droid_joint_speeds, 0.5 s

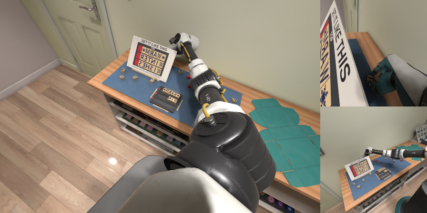R joints 40 53 50 65 -60 0, 536 -640 32, 19 36 -91, 88 -47 0, 4, tips 15 33 124, 16 58 125, 7 44 70, -10 40 61, -21 40 55. Torso joints 267. Base. Head -47 52. Camera 90 -61 567, 34 -45 -83, -73 -68 7

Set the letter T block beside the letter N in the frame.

[-0.08, 0.14, 0.33, 0.01, -0.13, 0.18, 1.00, 0.000, 0.000, 0.000, 0.000, 0.000, 0.000, 0.000, 0.000, -0.008, 0.000, 0.002, -0.007, -0.002, 0.003, -0.005, 0.000, 0.000, 0.000, 0.000, 0.00, 0.00]
